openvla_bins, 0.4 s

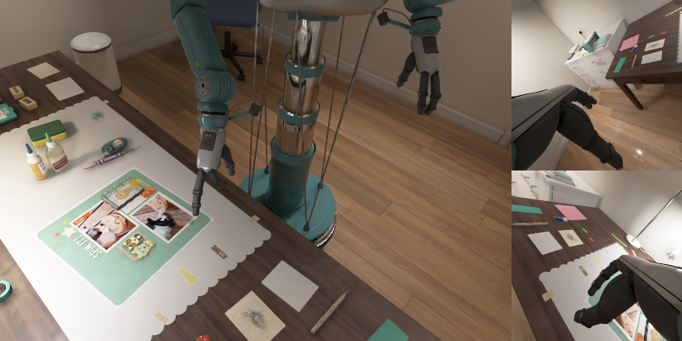R -79 31 879, 17 69 70, -38 70 -60, 76, tips 20 5 124, 20 46 120, 4 147 109. L 373 -179 900, -4 72 69, -19 -69 70, 96, tips 15 12 123, 21 -106 124, 4 -106 125. Camera 1498, 4 -72 -69

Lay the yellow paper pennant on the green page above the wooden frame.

128 128 128 128 128 128 203 128 128 128 128 128 128 128 128 128 128 137 137 128 128 128 255 128 128 128 128 128 128 128 128 128
